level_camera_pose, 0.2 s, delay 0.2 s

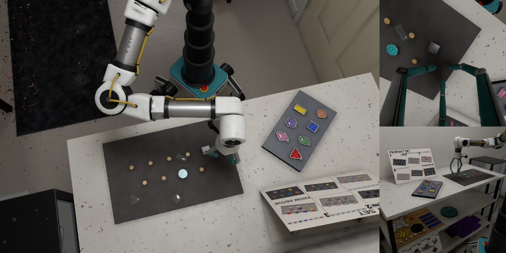R 121 1177 273, 0 100 0, 97 0 23, 42, tips 0 -27 199, 24 14 200, -24 13 199. Base. Camera 1242, -1 95 31, 100 1 0
R530794318500600500597500523042t500500500i500500500m500500500 B500500500

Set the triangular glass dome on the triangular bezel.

R503794305500600500599500517042m500500501
